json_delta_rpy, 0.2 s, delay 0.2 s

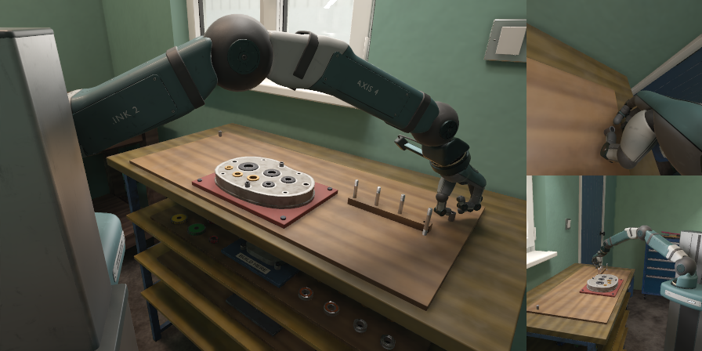R 74 -755 22, 0 0 -100, 0 -100 0, 9, tips 17 30 106, 18 64 108, 6 44 74. Base. Camera -421 -224 385, 88 -22 -41, -24 -97 1

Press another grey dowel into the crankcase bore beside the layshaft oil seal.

{"arm": {"grip": 0.00, "index": {"index_x": 1.1, "index_y": -3.1, "index_z": 0.2}}}
